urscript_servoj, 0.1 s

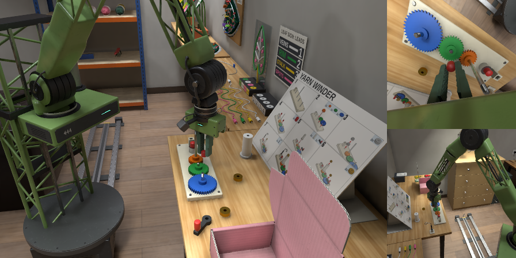R joints 1 35 116 1 29 94, 761 -16 65, 0 1 -100, -99 10 0, 17. Torso joints 585. Base. Camera 1128 -697 580, -45 75 -48, 86 51 0
servoj([0.0246, 0.6102, 2.0174, 0.0113, 0.5092, 1.6378])
rq_move(214)
set_torso([0.585])
set_base([0.000, 0.000, 0.0000])

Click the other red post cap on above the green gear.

servoj([0.0464, 0.6127, 2.0355, -0.0126, 0.4911, 1.4305])
rq_move(233)
set_base([0.000, 0.000, 0.0001])
